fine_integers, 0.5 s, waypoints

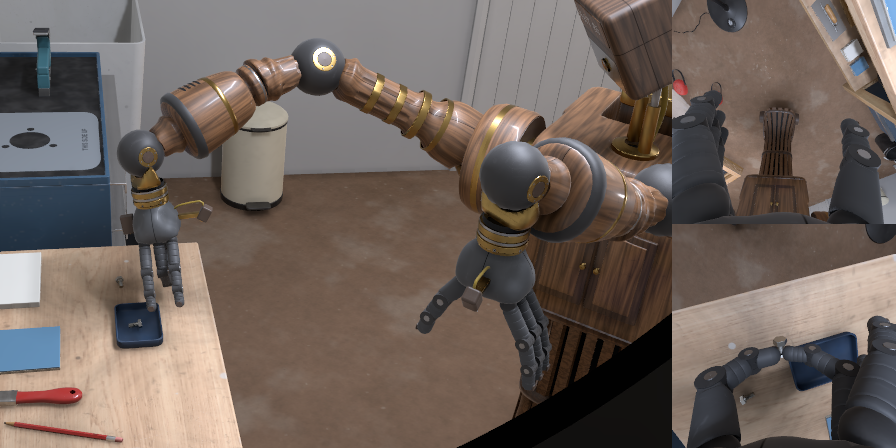R 524 -607 52, 0 27 -96, 81 56 16, 1, tips 0 -13 129, 23 91 138, 0 6 131, -23 91 138. L 667 -2 289, 0 0 -100, 0 -100 0, 126, tips 0 76 145, 23 -74 147, 0 -74 147, -23 -74 147. Camera 1606 293 994, -76 -41 -50, -52 85 9
52415,-60701,5217,-13629,-26666,-3709,114,0,-1293,12865,2303,9089,13813,0,592,13090,-2303,9089,13813,66673,-210,28912,-31413,-2,7,12610,0,7576,14485,2303,-7410,14652,0,-7410,14652,-2303,-7410,14652

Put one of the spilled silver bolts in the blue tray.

60413,-58704,4405,-17852,-25126,-3190,33,0,-1091,12757,2303,8941,13861,0,290,12948,-2303,8941,13862,66683,-229,28896,-31412,-8,11,12610,0,7576,14485,2303,-7410,14652,0,-7410,14652,-2303,-7410,14652
